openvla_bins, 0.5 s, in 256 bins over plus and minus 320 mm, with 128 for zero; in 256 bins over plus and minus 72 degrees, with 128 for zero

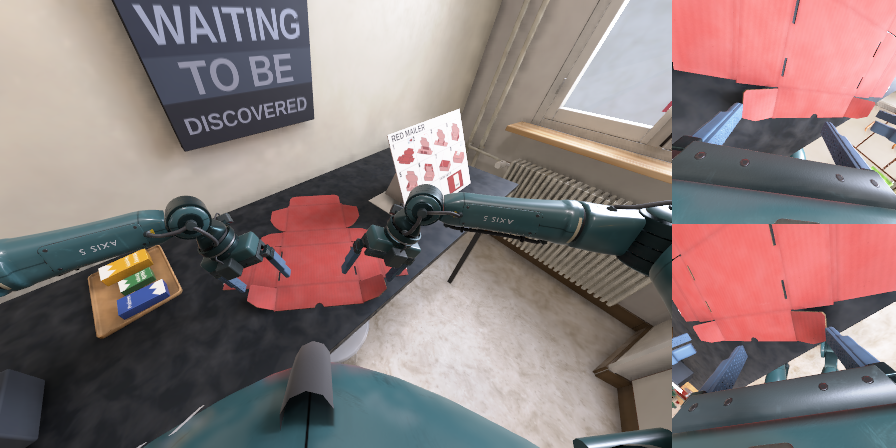R 77 112 526, -39 71 59, 91 23 33, 110. L -167 126 510, 39 66 64, 92 -35 -20, 110. Base. Camera 516, 0 -74 -67

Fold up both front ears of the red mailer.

124 136 132 129 129 127 189 132 135 133 127 126 130 189 128 128 128
